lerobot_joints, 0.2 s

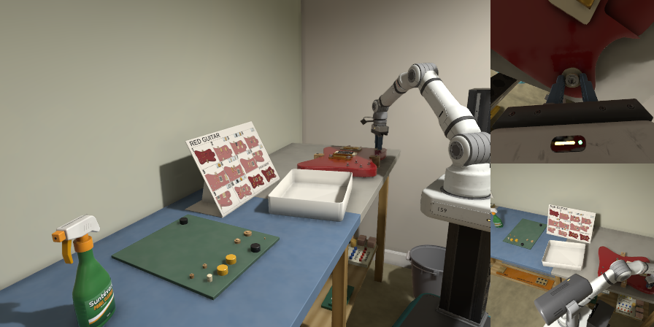R joints 128 46 75 0 59 95, -340 -513 62, 0 0 -100, -69 -73 0, 27. Torso joints 513. Base. Camera 1425 274 501, -66 -70 -26, -71 70 -5
{"j1.pos": 127.9, "j2.pos": 46.0, "j3.pos": 75.3, "j4.pos": -0.1, "j5.pos": 58.6, "j6.pos": 95.4, "grip.pos": 24, "t1.pos": 513.5, "forward.pos": 0.0, "left.pos": 0.0, "turn_left.pos": 0.0}

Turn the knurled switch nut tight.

{"j1.pos": 127.9, "j2.pos": 46.0, "j3.pos": 75.2, "j4.pos": 0.0, "j5.pos": 58.6, "j6.pos": 78.4, "grip.pos": 24, "t1.pos": 513.5, "forward.pos": 0.2, "left.pos": 0.0, "turn_left.pos": 0.0}
